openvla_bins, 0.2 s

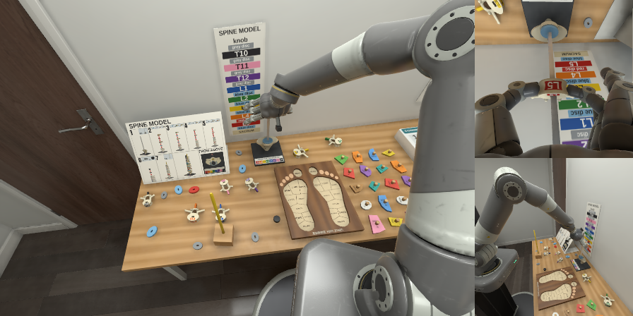R 130 -187 916, -6 7 100, -100 5 -6, 46, tips 0 -37 160, 30 94 176, 0 32 160, -30 94 177. Base. Camera 858, -8 -63 -77

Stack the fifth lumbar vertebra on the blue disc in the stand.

130 147 152 128 128 128 52 128 128 128 128 128 128 128 128 128 128 128 128 128 128 128
